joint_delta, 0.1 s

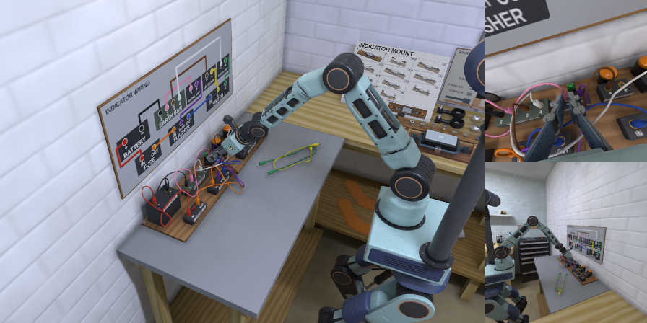R joints 8 39 1 102 -23 -5 19, 718 -76 70, 69 -4 -72, -6 -100 0, 11. Torso joints 340. Base. Camera 147 967 1009, 31 -71 -63, -92 -40 0

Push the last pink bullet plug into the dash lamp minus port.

R499499500501501501500515 B500500500
